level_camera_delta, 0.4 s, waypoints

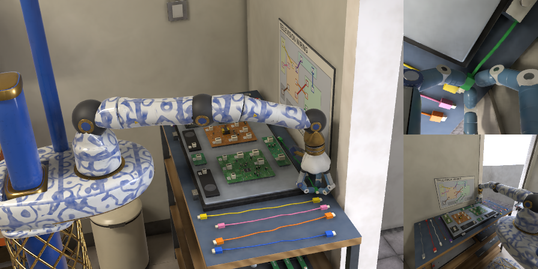R 296 1038 1452, 7 100 1, 98 -7 20, 14, tips 0 -16 132, 13 7 132, -14 8 132. Base. Camera 1053, -3 49 87, 100 6 0

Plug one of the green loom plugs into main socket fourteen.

R449484376500510500486t500504498i496497497m504498497 B500500500
